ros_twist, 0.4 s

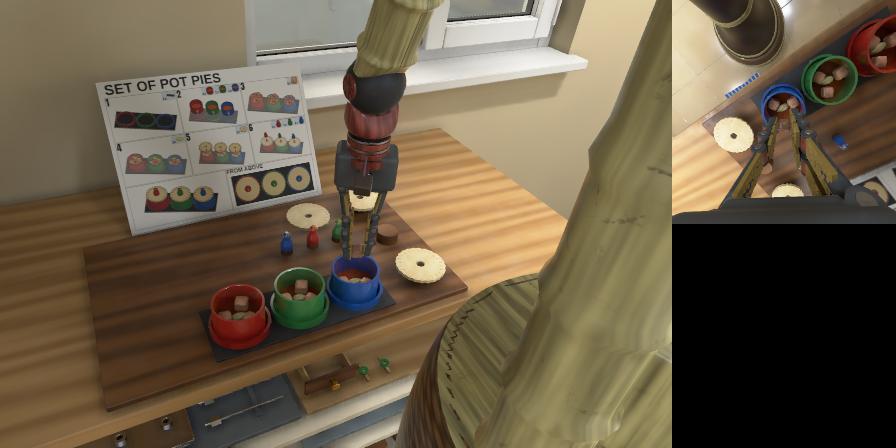R 490 47 121, 0 0 -100, 41 91 0, 19. Base. Camera -113 337 651, 74 -31 -59, -34 -94 6

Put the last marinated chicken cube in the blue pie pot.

twist: {linear: {x: 0.004, y: -0.003, z: -0.034}, angular: {x: 0.00, y: 0.00, z: 0.00}}
gripper: {position: 0.017}
cmd_vel: {linear: {x: 0.000, y: 0.000}, angular: {z: 0.000}}
